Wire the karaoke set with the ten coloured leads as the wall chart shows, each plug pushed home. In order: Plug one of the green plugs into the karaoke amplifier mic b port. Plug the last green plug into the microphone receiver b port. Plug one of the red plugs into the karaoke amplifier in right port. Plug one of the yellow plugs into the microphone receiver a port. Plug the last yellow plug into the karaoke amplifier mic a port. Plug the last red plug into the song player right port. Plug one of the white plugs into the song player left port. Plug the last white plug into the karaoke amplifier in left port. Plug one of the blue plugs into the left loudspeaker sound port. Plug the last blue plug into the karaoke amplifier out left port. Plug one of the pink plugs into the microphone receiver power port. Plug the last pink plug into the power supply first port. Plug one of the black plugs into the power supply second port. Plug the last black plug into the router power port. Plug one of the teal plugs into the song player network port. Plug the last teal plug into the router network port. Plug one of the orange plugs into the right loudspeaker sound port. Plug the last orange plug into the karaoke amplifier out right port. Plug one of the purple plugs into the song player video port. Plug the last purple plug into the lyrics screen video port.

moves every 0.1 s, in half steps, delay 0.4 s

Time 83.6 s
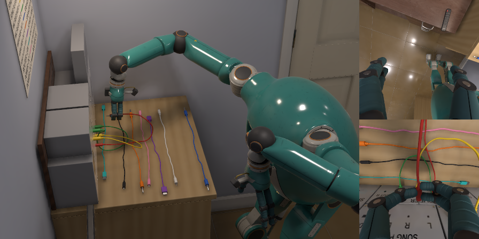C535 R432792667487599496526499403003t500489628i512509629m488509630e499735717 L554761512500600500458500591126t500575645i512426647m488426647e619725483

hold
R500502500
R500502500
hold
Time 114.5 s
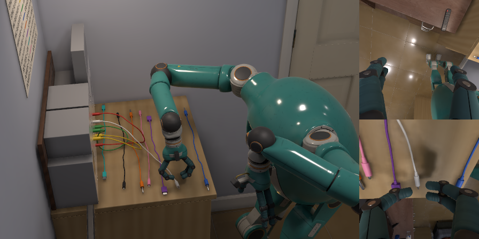C535 R498817603509599486596495528024t500479630i512520631m488520630e481755685 L554761512500600500458500591126t500575645i512426647m488426647e619725483

R500508500t500502500i500495500m500495500
R499508502t500502500i500496501m500495500
R499508502t500503500i500496501m500495500
Rt500498500i500496501m500501500
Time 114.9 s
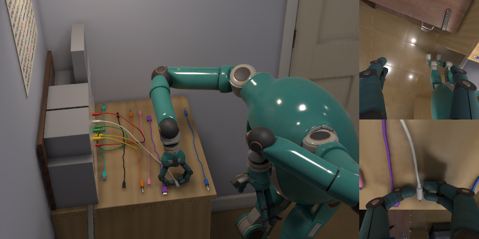C535 R497825604510599487595495532014t500485630i512515630m488516630e482759686 L554761512500600500458500591126t500575645i512426647m488426647e619725483

Rt500503498i500498500m500497498
Rt500512492i500492495m500489493
R497508501t500520486i500486492m500482489
Rt500522484i500483490m500481488
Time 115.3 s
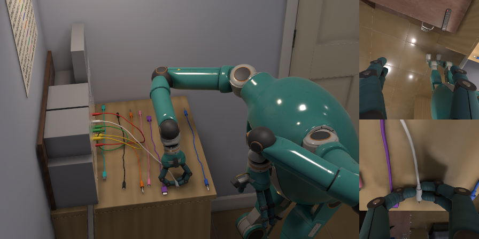C535 R497825604510599487595495532007t500487629i512510629m488511631e482759686 L554761512500600500458500591126t500575645i512426647m488426647e619725483

R499506502
Rm500480488
Ri500483490
R499504502
